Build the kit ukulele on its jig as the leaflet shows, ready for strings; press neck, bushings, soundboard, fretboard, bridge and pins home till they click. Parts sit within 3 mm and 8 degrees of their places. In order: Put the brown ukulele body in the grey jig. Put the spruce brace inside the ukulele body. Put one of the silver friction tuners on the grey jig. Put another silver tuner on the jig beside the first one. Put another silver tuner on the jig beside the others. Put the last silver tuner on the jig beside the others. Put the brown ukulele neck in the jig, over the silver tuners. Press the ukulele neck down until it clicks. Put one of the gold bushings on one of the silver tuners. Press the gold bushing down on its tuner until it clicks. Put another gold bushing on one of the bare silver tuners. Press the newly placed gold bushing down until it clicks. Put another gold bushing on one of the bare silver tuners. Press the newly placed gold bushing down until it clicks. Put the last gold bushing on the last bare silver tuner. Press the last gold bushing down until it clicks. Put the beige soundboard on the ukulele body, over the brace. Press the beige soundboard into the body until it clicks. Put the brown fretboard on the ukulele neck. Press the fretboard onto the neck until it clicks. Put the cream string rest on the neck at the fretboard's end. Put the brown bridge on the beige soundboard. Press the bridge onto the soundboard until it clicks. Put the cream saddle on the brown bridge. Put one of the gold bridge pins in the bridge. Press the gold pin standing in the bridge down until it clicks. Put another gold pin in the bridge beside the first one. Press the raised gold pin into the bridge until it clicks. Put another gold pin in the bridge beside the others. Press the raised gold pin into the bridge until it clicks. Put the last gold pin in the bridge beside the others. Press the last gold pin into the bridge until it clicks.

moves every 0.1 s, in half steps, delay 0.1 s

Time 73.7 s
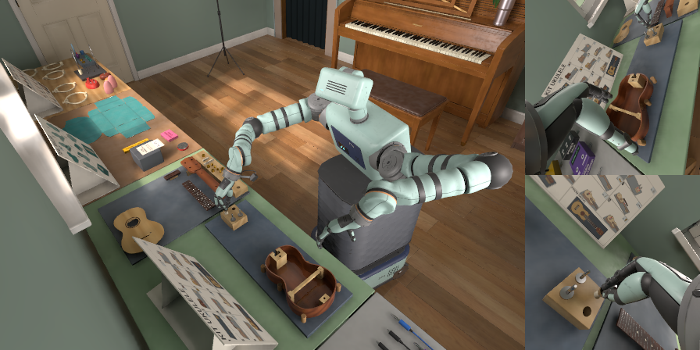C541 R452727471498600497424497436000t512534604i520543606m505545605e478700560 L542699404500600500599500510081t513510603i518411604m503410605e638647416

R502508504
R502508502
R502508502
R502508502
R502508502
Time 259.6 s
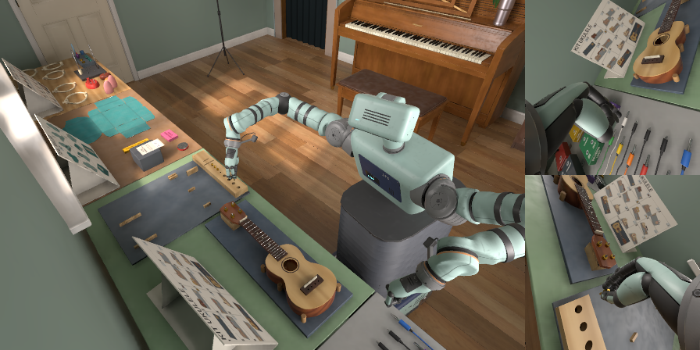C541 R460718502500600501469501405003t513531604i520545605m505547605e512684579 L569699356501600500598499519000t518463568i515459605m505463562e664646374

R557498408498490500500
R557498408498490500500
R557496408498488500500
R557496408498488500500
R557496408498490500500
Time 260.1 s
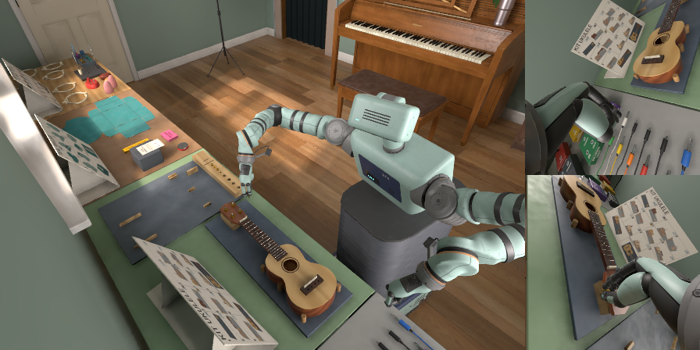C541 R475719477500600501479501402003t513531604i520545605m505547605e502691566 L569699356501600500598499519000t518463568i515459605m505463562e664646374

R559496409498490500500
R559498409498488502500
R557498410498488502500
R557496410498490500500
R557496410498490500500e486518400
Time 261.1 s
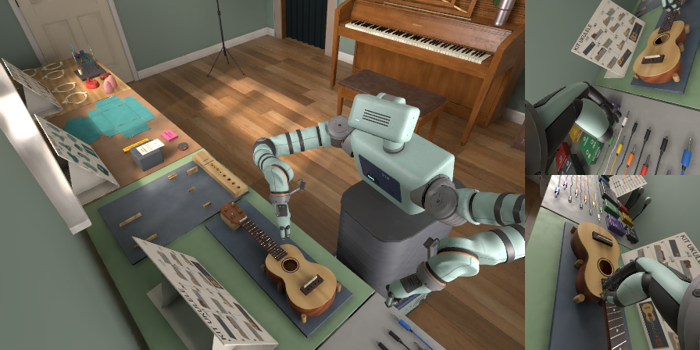C541 R507719426500600501499501400003t513531604i520545605m505547605e491698516 L569699356501600500598499519000t518463568i515459605m505463562e664646374

R557498412498490500500
R557498412498490500500
R555498414498490500500
R550500419496492500500t499506499m500496498
R540504438496494500500
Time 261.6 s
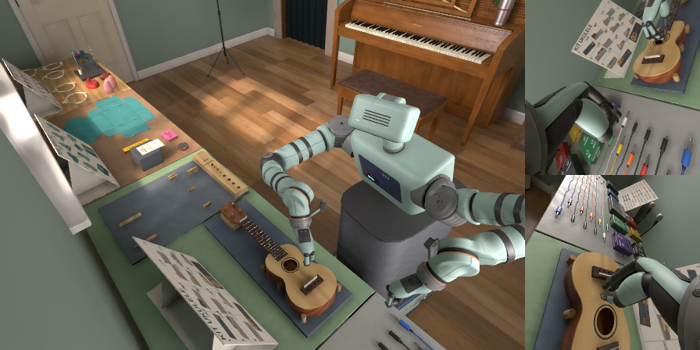C541 R522719401500600502509502400003t513531604i520545605m505547605e498696490 L569699356500600500598500519000t518463568i515459605m505463562e664646374

R527506461498494502500
R512504481
Rt499505498i500499499
Rt499504498
hold
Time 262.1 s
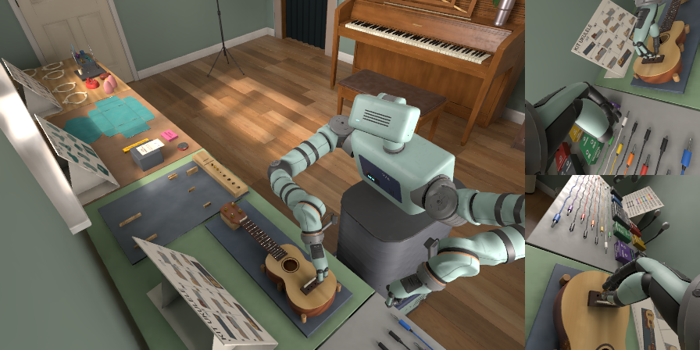C541 R528720390500600501513501401003t512530605i520545605m506547605e504696481 L569699356500600500598500519000t518463568i515459605m505463562e664646374

hold
hold
hold
R498496504
hold
hold
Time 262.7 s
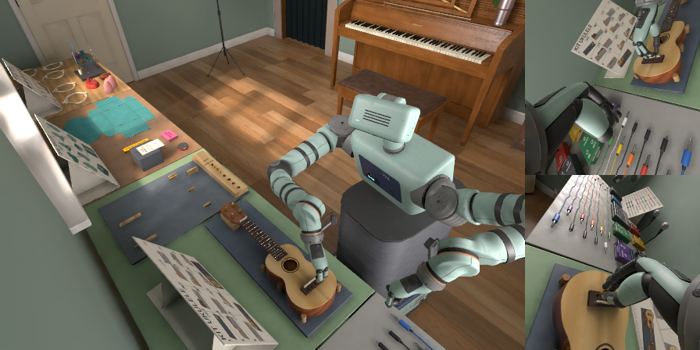C541 R528720391500600501513501401003t512530604i520544605m506547605e504697481 L569699356500600500598500519000t518463568i515459605m505463562e664646374

hold
R502498502502500502500
R504498502503500506500
R504498502503500508500
R504502502503500506500
R503506504502500504500
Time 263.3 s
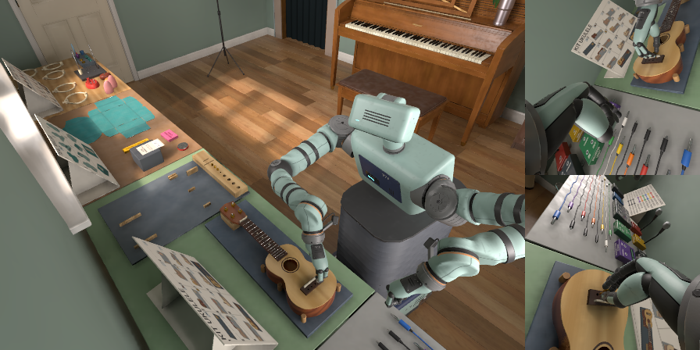C541 R528720391496600502513503401003t512530604i520544605m506547605e505695480 L569699356500600500598500519000t518463568i515459605m505463562e664646374

R502508504
R500508502
R500508502
R502508502
R502506504
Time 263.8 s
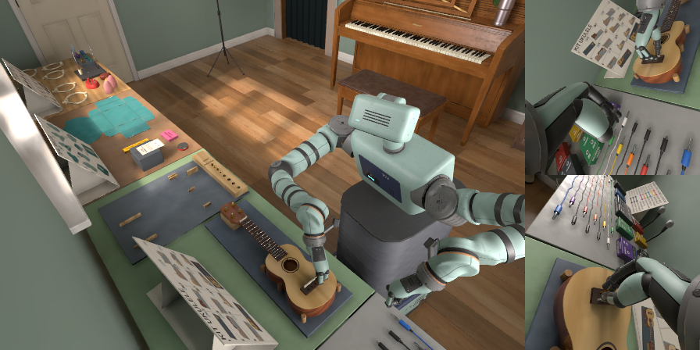C541 R528723391494600503513504401003t512530604i520544604m506547605e505697480 L569699356500600500598500519000t518463568i515459605m505463562e664646374

R502504504t500506498
Rt500507498
hold
Rm499495498
Rt500504499m500497499
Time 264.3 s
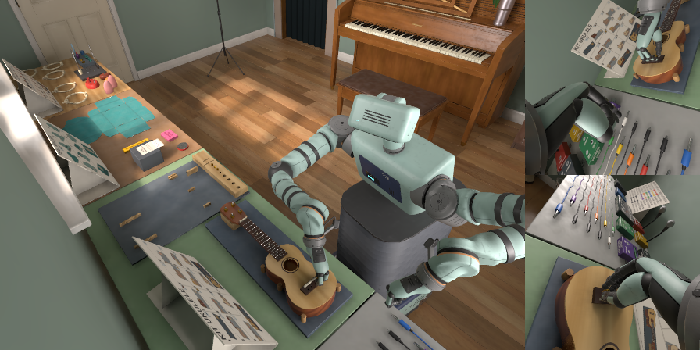C541 R528724391494600503513504401003t512530604i520544604m506547605e505697480 L569699356500600500598500519000t518463568i515459605m505463562e664646374

Rt500501500m500499500
R500496502t500499500i500501500m500501500
Rt500498500i500502500m500502500
R502492502t500498500i500503500m500503500
R502480504t500497500i500503500m500503500
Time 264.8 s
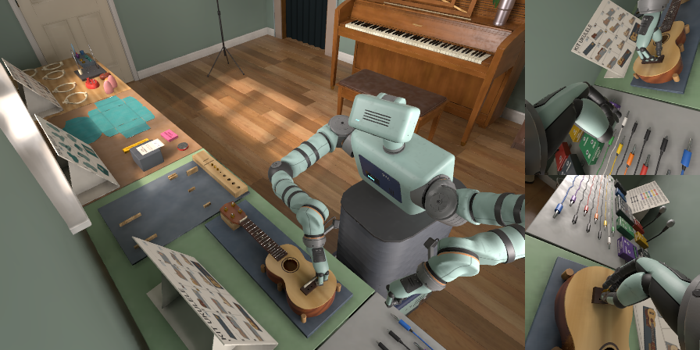C541 R528724391494600503513504401005t512529604i520545604m505548605e505697480 L569699356500600500598500519000t518463568i515459605m505463562e664646374

R500472500t500496500i500507501m500506500
R501474492498500496500
R502482486495502491500i500505500
R500490486495502491500i500503500
R499496490497502494500
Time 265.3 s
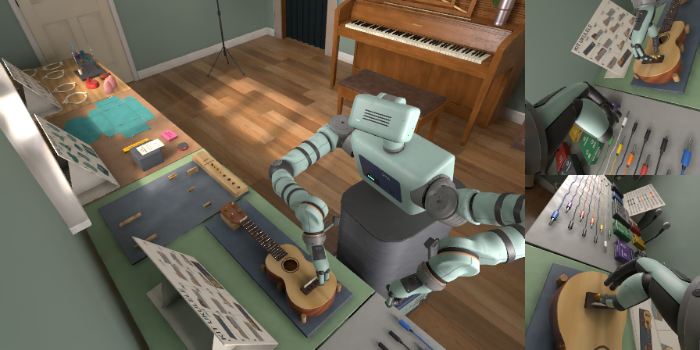C541 R529720389497600502512502401016t512525604i520553605m505554605e506695479 L570699356500600500598500519000t518463568i515459605m505463562e664646374

R500498496
hold
hold
R500506502
R500516502
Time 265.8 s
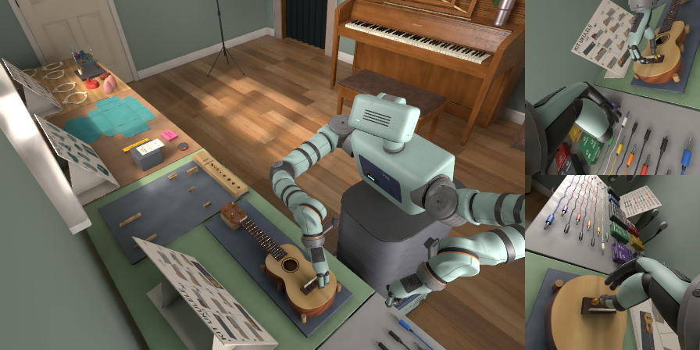C541 R528720387500600500512500401018t512524604i520554605m505555605e506695478 L569699356500600500598500519000t518463568i515459605m505463562e664646374

R502518502
R502514502
R502514502
R500518502
R500518500t500498501
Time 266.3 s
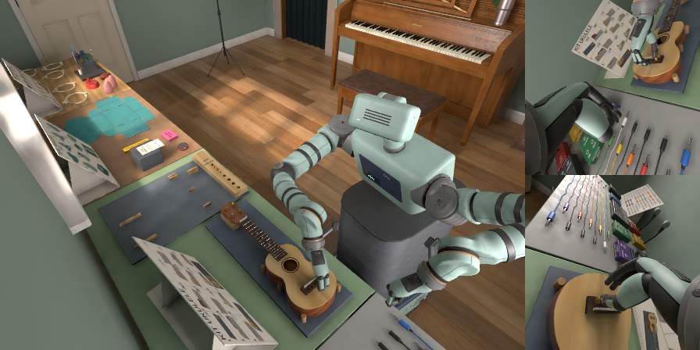C541 R529723387500600500512500401016t512526604i520554605m505555605e507698478 L570699356500600500598500519000t518463568i515459605m505463562e664646374

hold
R500510502t501498501
Rt501498501
hold
Rt502497501
R500506502
R498490504
R494472513
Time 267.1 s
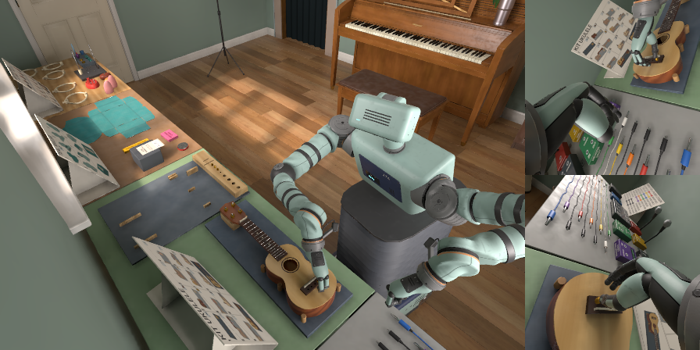C541 R529724387500600501512501401017t513525604i520554605m505555605e507698478 L569699356500600500598500519000t518463568i515459605m505463562e664646374

R479468542498504500500t500499500e478498532
R461476572498508502500t499501500
R451488589498510500500
R446496594500510498500
R444498594502512498500
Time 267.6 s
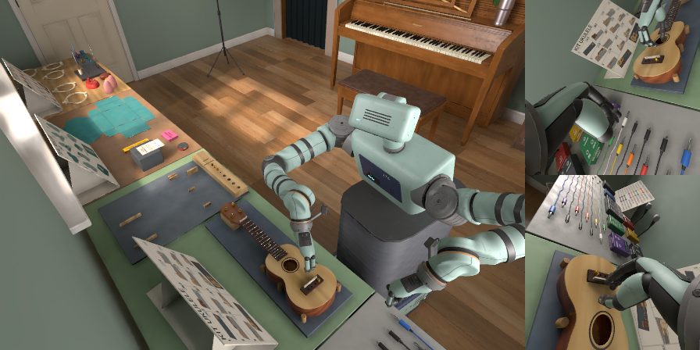C541 R519719402500600499505499400019t513523605i520554605m505555605e499698490 L569699356500600500598500519000t518463568i515459605m505463562e664646374

R444498594502512500500
R446498596502510500500
R444498596502510500500
R444498596502512498500e491504594
R444498596502512498500e499504595
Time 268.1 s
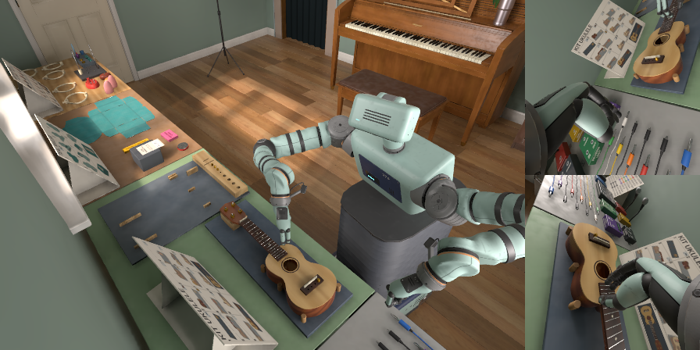C541 R504719428500600499495499400018t513524605i520554605m505555605e491699517 L569699356500600500598500519000t518463568i515459605m505463562e664646374

R444498596502512500500
R444496596502512500500
R444498596502512500500
R444498594502510500500
R444498594502510498500
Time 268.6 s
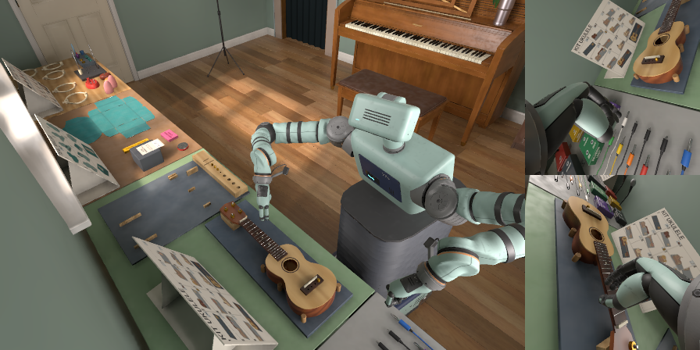C541 R488719453499600499484499401018t513524605i520554605m505555605e493697544 L569699356500600500598500519000t518463568i515459605m505463562e664646374

R444498596500512498500
R446498596500512500500e535486573
R446498594502512500500
R444498592502512500500
R444498594502512500500
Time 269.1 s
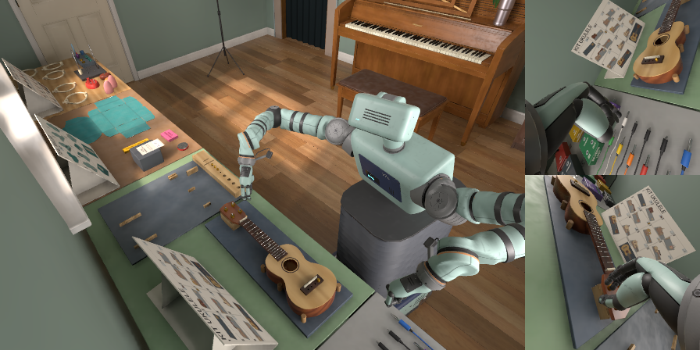C541 R472719479500600499473499404018t513524605i520554605m505555605e502692567 L569699356500600500598500519000t518463568i515459605m505463562e664646374

R446498594502512500500
R448498594502512500500
R448498594502510500500
R446498594500512500500
R446498594500512500500
